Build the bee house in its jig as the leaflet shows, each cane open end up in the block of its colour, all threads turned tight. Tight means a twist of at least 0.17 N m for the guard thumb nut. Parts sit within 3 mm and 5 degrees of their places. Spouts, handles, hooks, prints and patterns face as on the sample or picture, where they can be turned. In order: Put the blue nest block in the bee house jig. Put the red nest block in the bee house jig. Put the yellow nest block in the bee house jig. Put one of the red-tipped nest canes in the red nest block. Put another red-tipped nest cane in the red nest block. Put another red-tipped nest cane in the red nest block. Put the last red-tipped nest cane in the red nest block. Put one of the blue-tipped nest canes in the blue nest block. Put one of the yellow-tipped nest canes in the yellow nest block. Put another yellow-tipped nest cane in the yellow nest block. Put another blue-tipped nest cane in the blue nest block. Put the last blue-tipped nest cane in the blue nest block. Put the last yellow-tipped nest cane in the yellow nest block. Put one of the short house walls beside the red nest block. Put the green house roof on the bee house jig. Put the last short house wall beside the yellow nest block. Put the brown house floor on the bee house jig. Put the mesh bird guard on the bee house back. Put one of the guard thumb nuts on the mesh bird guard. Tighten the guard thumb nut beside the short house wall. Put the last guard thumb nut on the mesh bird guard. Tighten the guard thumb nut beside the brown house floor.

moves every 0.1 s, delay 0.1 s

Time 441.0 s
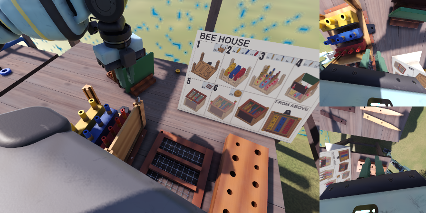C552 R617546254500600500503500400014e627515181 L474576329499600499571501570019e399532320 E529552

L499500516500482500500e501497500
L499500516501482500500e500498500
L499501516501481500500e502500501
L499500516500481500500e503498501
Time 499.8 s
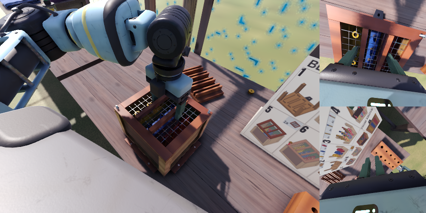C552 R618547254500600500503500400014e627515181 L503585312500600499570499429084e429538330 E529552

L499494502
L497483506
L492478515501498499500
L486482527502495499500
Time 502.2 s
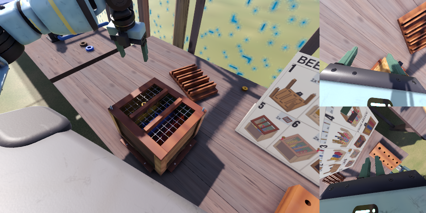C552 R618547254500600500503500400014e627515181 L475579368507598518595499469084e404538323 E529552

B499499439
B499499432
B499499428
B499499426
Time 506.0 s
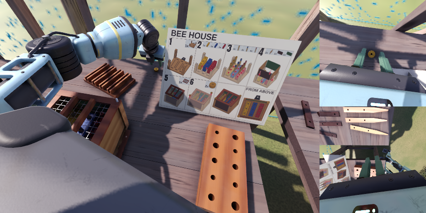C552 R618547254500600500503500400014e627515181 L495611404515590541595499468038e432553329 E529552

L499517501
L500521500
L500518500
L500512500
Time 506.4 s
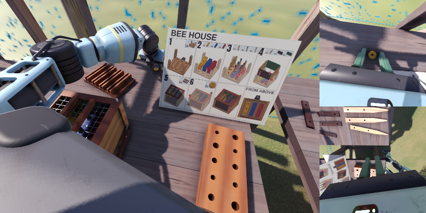C552 R618547254500600500503500400014e627515181 L495618405515590541595499468038e433557329 E529552

hold
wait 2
L500500500500500500481
hold
hold
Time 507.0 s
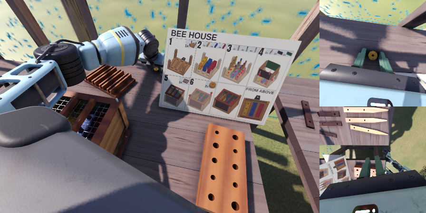C552 R618547254500600500503500400014e627515181 L495620405515590541595499468038e433557329 E529552

hold
hold
hold
L498494497
L493484491
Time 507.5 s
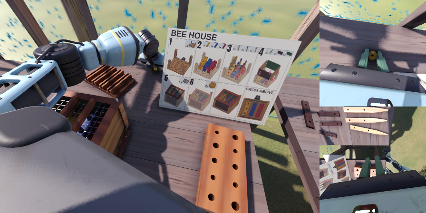C552 R618547254500600500503500400014e627515181 L495620405515590541595499468023e433557329 E529552

L488477484500498500500e473485500
L483476477500496500500
L480479472499492500500
L480481471499487500500
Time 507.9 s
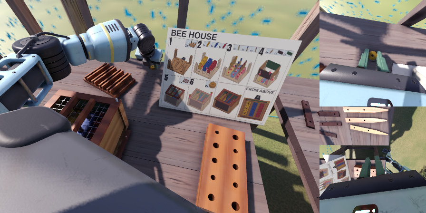C552 R617547254500600500503500400014e627515181 L490611398514590542596499471023e423552328 E529552

L481481467499484500500
L481480461500485501500
L481478457500486501500
L482478456499486500500
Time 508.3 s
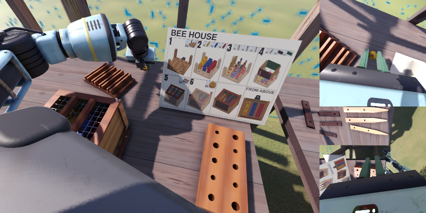C552 R617547254500600500503500400014e627515181 L481603383505590543600499491023e410548325 E529552

L485478455499486500500e484489494
L488479455499486500500
L489478454499486500500
L490478453499486501500
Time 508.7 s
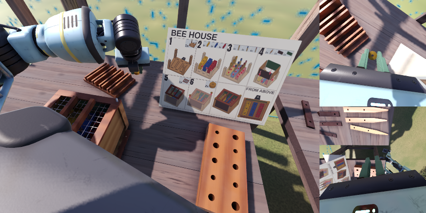C552 R617547254500600500503500400014e627515181 L474592361495590543599499514023e401544322 E529552

L491477453499486501500
L492478454499486500500e503489501
L493478454500485500500e505480502
L492479455500485501500e507471502
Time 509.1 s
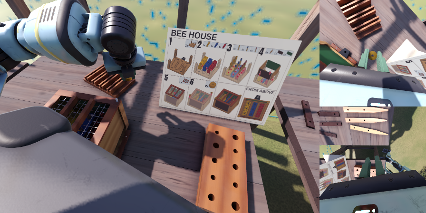C552 R617547254500600500503500400014e627515181 L470582341486590541594499534023e401538322 E529552

Re500500499 L492481459499485501500e507467500
L492484464499486500500e507468498
L494490470499490500500e505475498
L495497476e503481497
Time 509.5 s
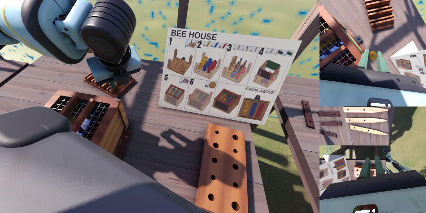C552 R617547254500600500503500400014e627515181 L466575326478590538586499551023e403528322 E529552

L496503484e501487497
L498508493e500496499
L500508499e501496499
L500505501e501497499
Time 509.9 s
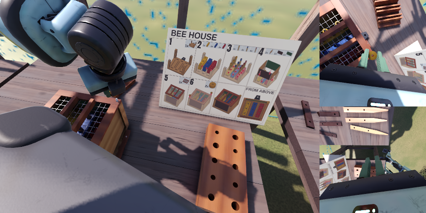C552 R618547254500600501503501400014e627515181 L465576319477590536584500554023e404523321 E529551

Le500497499
hold
hold
hold
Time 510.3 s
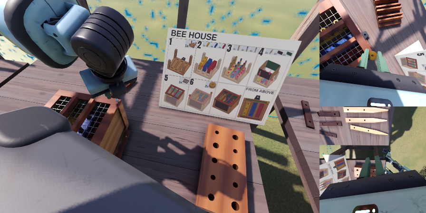C552 R618547254500600501503501400014e627515181 L465577319477590536584500554023e404521321 E529552

hold
hold
L500504499500499500500
L501507499
L501506500
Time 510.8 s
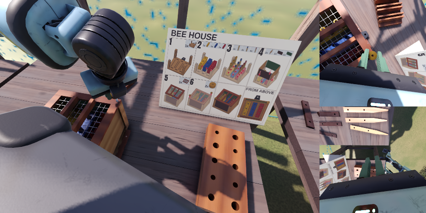C552 R618547254500600500503500400014e627515181 L465579319476591535583500555023e404522321 E529552

L500504500
L500504500
L500505500
L500505500
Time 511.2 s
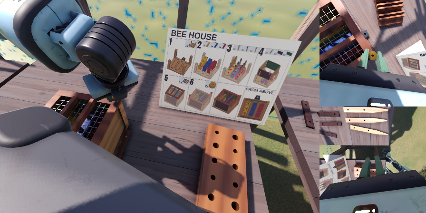C552 R618547254500600500503500400014e627515181 L465581319476591535583500555023e405523321 E529552

L500504500
hold
hold
hold
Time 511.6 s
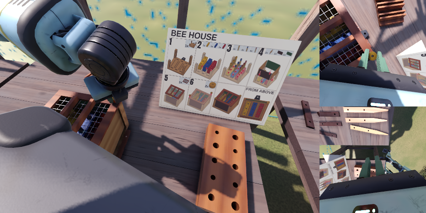C552 R618547254500600500503500400014e627515181 L465582319476591535583500555023e405524321 E529552

hold
hold
L500501500500500500513
hold
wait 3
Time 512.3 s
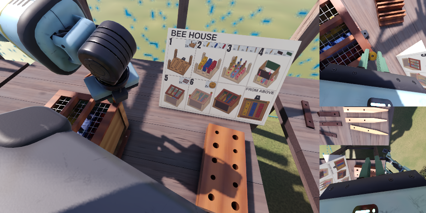C552 R618547254500600500503500400014e627515181 L465582319476591535583500555023e405524322 E529552

hold
hold
L500500499496500497500
L501501499491500494500
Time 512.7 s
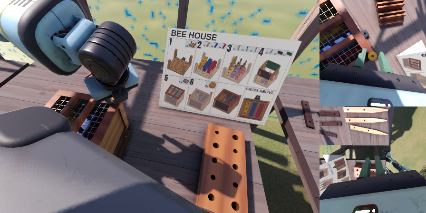C552 R618547254500600500503500400014e627515181 L465582319476591535583500555036e405524321 E529552

L501502499488500491500
L501502499486500490500
L501502498485500490500
L501502498485500490500
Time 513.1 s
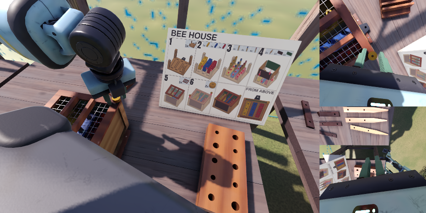C552 R618547254500600501503501400014e627515181 L465583318488597519583500555036e396527318 E529552

L501501498487500492500
L501500499490500494500
L500500499495500496500
L500500500
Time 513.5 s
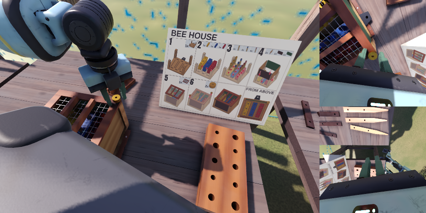C552 R618547254500600501503501400014e627515181 L466583317499600500583500555036e390531314 E529552

hold
hold
L500500500500521501482e500496500
L500500500500541500500
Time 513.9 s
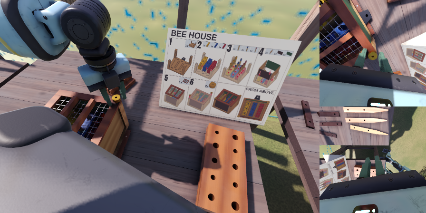C552 R618547254500600500503500400014e627515181 L466583317501600499585500552036e389531314 E529551

L500500500500549500500
L500500500501549500500
L499500500501549500500e500501500
L499500500500548500493
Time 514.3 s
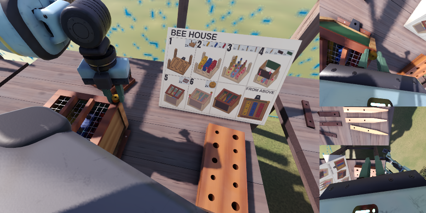C552 R617547254500600500503500400014e627514181 L466583317501600500598499482024e389531314 E529552

L499500500500548500504
L499500500501549500500e499500499
L499500500501549500500
L499500500500546500500
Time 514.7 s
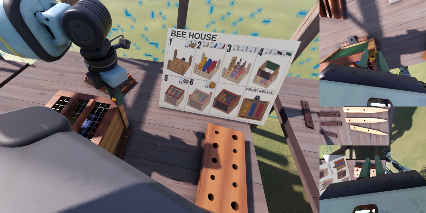C552 R618547254500600500503500400014e627515181 L466583317501600500569499427024e389532314 E529551

L498500500500528500500
L498500500500510500500
hold
hold
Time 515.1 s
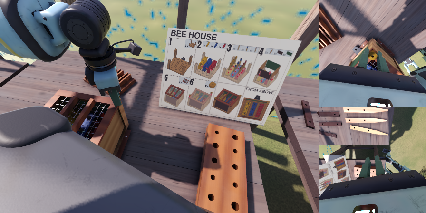C552 R617547254500600500503500400014e627515181 L466583317502600499530499405024e388532314 E529552

L499500500500500500500
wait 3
L500500500500500500500
hold
hold
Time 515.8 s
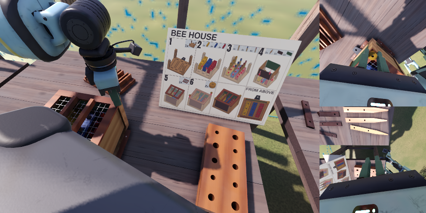C552 R618547254500600500503500400014e627515181 L466583317502600500530499404024e389532314 E529552

hold
L499500500500496500510
L499500500500478501509
L498500500499460501500
L499500500499451500500
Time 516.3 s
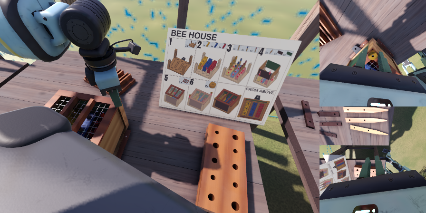C552 R618547254500600500503500400014e627515181 L466583317501600500542499409034e389533314 E529552

L500500500499448500500e499497499
L500500500500447500500
L500500500500447500500
L500500500499447500500
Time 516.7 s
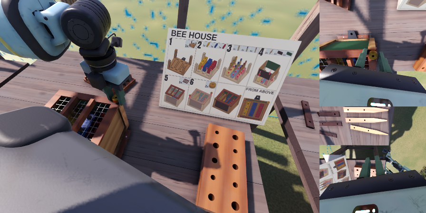C552 R618547254500600501503501400014e627515181 L466583317501600499596499473033e389532314 E529552

L500500500499446500500e499497499
L500500500499446500500
L500499500500447500500
L500500500499447500500e499498499
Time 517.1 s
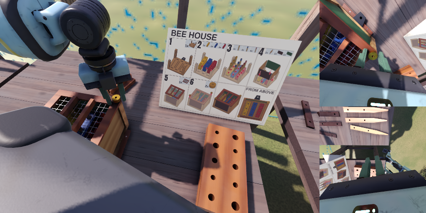C552 R618547254500600500503500400014e627515181 L466583317502600499591499542033e388532314 E529552

L500501500499447500500
L500500501499447500500
L500500500499446500500e499497499
L500500500499446500500
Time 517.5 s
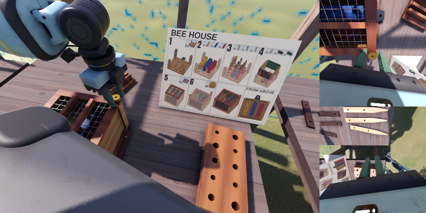C552 R617547254500600500503500400014e627515181 L466583317502600499523501597033e388531313 E529552

L500500500500447500500
L500500500499447500500
L500500500499447500500e501498500
L500500500499447500500
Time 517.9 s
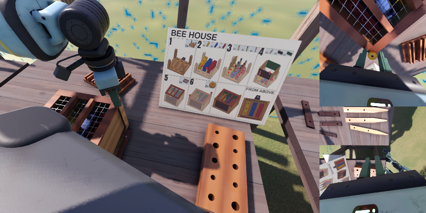C552 R617547254500600500503500400014e627515181 L466583317502600499455502589033e388531313 E529552

L500500500500447500500
L500500500499447500500e499496499
L500499500499447500500
L500499500499446500500
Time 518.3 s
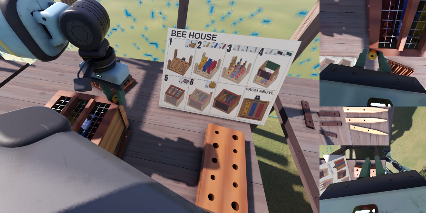C552 R618547254500600500503500400014e627515181 L466583317502600500405502530033e388530313 E529551

L500500500499446500500
L500501500500446500500e501497500
L500500500500447500500
L500500500499447500500
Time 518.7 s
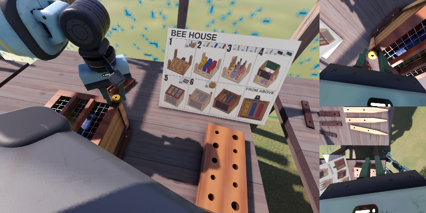C552 R618547254500600501503501400014e627515181 L466583317501600500418501443033e388529313 E529552

L500500500499448500500
L500500500500464500500e499496499
L500500500500486500500
hold
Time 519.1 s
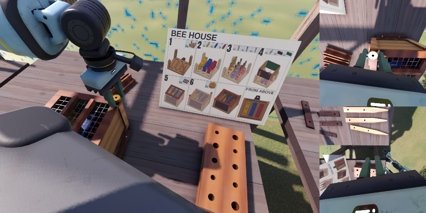C552 R618547254500600500503500400014e627515181 L466583317501600500465500406033e388527313 E529552

hold
L500500500500523500485
L500500500500545500500
L500500500500553500500
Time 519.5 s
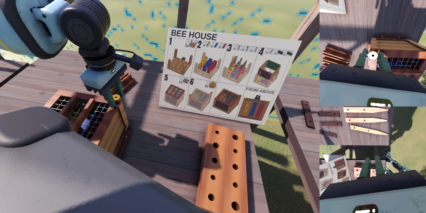C552 R617547254500600500503500400014e627515181 L466583317501600499445500416025e388528313 E529552

L500500500501554500500e500501500
L500500500501554500500
L500500500500554500493
L500500500500554500504e500500500
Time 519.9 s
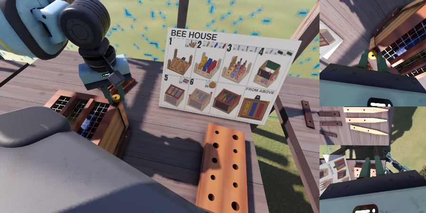C552 R617547254500600500503500400014e627515181 L466583317501600500402501482024e388529313 E529552

L499500500500554500500
L499500500500553500500
L499500500501553500500
L499500500501554500500e501500500
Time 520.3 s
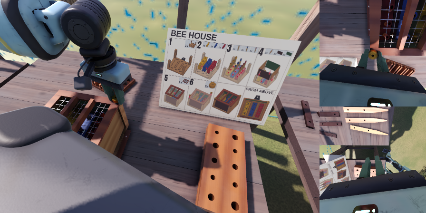C552 R618547254500600500503500400014e627515181 L466583317501600499413502550024e388530314 E529552

L499500500501552501500
L498500500500539501500
L498500500500525501500
L498500500500519500500
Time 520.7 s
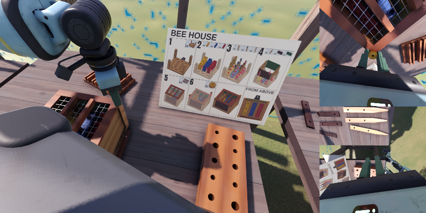C552 R618547254500600500503500400014e627515181 L466583317501600499467501595024e389530314 E529552

L498500500500518500500
L498500500501518501500
L498500500501520501500e502497500
L498500501500532501500
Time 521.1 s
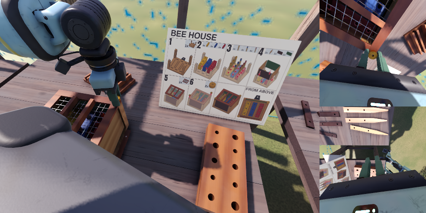C552 R618547254500600500503500400014e627515181 L466583317501600499499501600024e389531314 E529552

L498500501500546501500
L498500501501552500500
L498500501501554500500e500499499
L498500501501554500500
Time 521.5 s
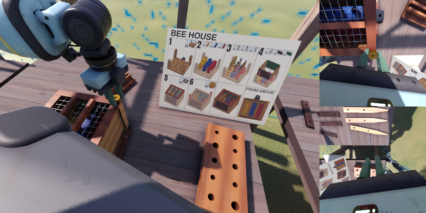C552 R617547254500600500503500400014e627515181 L466583317501600499562500578024e389531314 E529552

L499500501501553500500
L499500501501554500500
L499500501501554500500e501501500
L499500501501553500500
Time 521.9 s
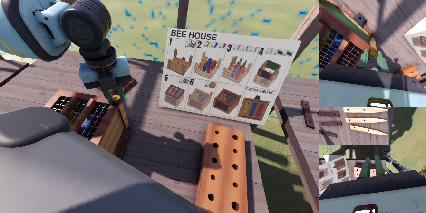C552 R618547254500600500503500400014e627515181 L466583317501600499598499519024e389532314 E529552

L499500501501553500500
L499500501501554500500e499499499
L500500501501554500500
L500500501501553500500
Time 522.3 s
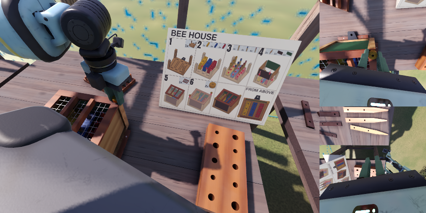C552 R618547254500600501503501400014e627515181 L466584317501600500575499434024e389533314 E529552

L500500501501550500500
L500500501501532500500
L500500501500511500500
hold
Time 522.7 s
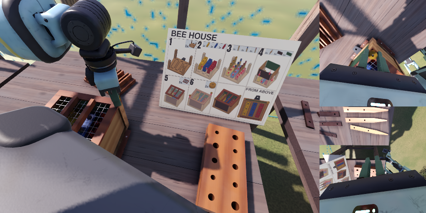C552 R618547254500600500503500400014e627515181 L466584317501600500527499404024e389534314 E529552

hold
L500500501500478500510e500496499
L500500501500455500509
L500500501500446500500
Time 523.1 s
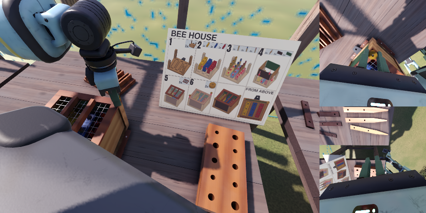C552 R618547254500600501503501400014e627515181 L466584317501600500538499408025e389533314 E529552

L500500500500446500500
L500499499500446500500e500496499
L500500499500446500500
L500500500499446500500
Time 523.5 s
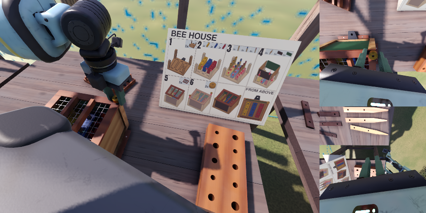C552 R618547254500600500503500400014e627515181 L466583317501600500593499464033e389532314 E529551

L500500500499446500500
L500500500500447500500e501497500
L500500500500447500500
L500500500500446500500
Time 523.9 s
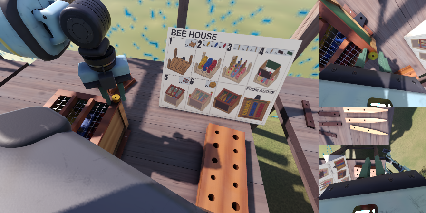C552 R617547254500600500503500400014e627515181 L466583317500600500591500542033e389531314 E529552

L500500500499446500500e499496499
L500500500499446500500
L500500500500446500500
L500500500500447500500
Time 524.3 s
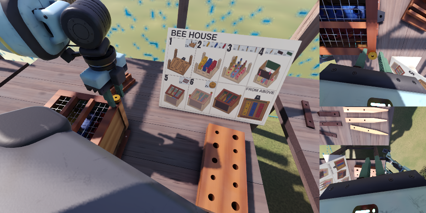C552 R617547254500600500503500400014e627515181 L466583317501600499522501598033e389531314 E529552

L500500500500446500500e498497499
L500500500499446500500
L500500500499447500500
L500500500500447500500
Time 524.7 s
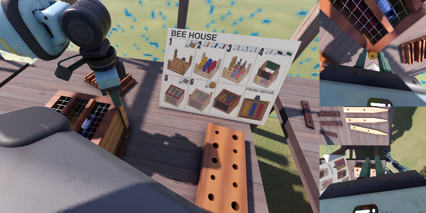C552 R618547254500600501503501400014e627515181 L466583317501600499453501588033e389530314 E529551

L500500500500446500500e499498499
L500500500500446499500
L500500500500446499500
L500500500499447500500e499496499
